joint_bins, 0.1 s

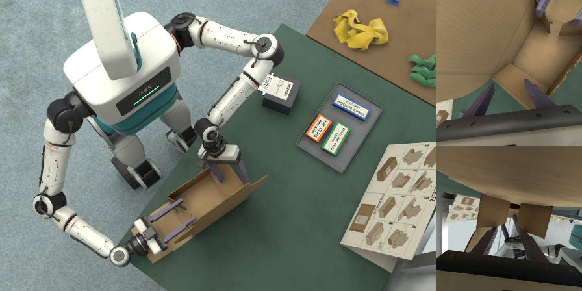R joints 30 47 -35 83 142 -68 87, 480 -125 887, 6 100 -4, -100 6 -3, 65. L joints 111 23 -111 113 72 -72 38, 501 67 888, 50 2 -87, -71 -56 -42, 85. Torso joints 277. Base. Camera 773 -208 2346, -26 20 -94, 64 77 -1

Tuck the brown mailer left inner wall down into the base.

128 128 128 128 128 128 128 131 129 126 126 128 126 128 117 169 128 128 128 128
